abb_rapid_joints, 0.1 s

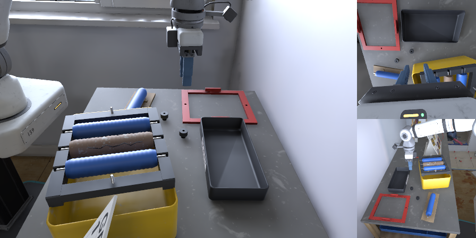R joints 3 29 79 0 72 -19, 649 -34 212, 0 1 -100, 27 -96 -1, 38. Torso joints 452. Camera 713 -589 482, -11 81 -58, 99 16 3
MoveAbsJ [3.5,28.9,79.0,0.5,72.2,-19.4], vmax, fine, tool0;
g_MoveTo 37.6;
Set_torso [451.6];

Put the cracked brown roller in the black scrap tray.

MoveAbsJ [8.7,24.7,85.7,-0.1,69.8,-25.9], vmax, fine, tool0;
g_MoveTo 39.6;
